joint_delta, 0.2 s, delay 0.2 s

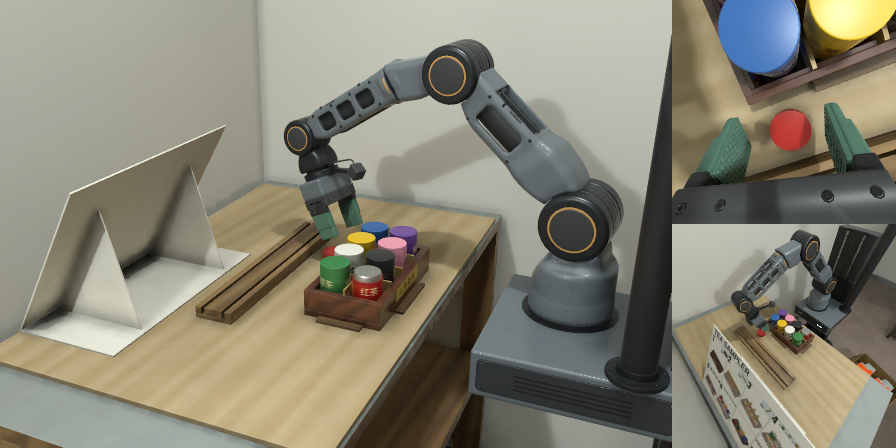R joints 7 40 83 2 82 4, 508 -49 882, -41 9 -91, 20 98 0, 70. Torso joints 422. Base. Camera -54 1205 1444, 39 -84 -38, -91 -41 0

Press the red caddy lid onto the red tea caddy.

R496514505492463491500 B500500500
